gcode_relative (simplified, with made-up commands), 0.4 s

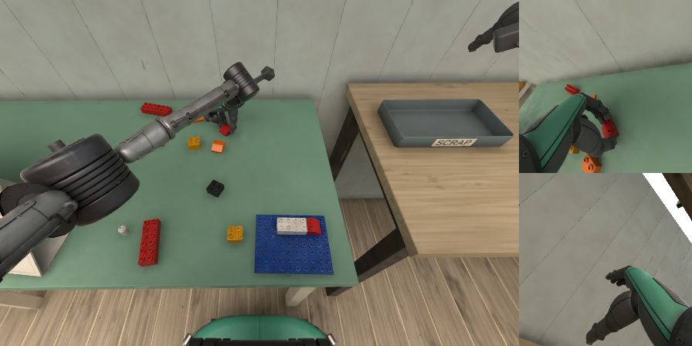R 636 -405 340, 81 -7 -58, 58 -5 82, 96, tips 15 -12 123, 21 106 124, 4 106 125, -13 107 122, -28 104 102. L 685 101 22, 0 1 -100, -72 -69 0, 29, tips 15 -22 125, 24 -66 126, 6 -66 126, -10 -40 66, -21 -40 59. Base. Head 0 43. Camera 161 0 491, 59 0 -81, 0 -100 0

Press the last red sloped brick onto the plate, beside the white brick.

T2 G91 G1 X0.1 Y0.0 Z2.7 A0.0 B0.0 C0.0 S11.3
T2 M100 (thumb) 3.0 -27.2 -10.2
T2 M100 (index) -1.9 10.6 -3.7
T2 M100 (middle) -0.9 14.2 -5.3
T2 M100 (ring) 0.0 -0.1 -2.9
T2 M100 (little) -0.3 0.0 -3.1
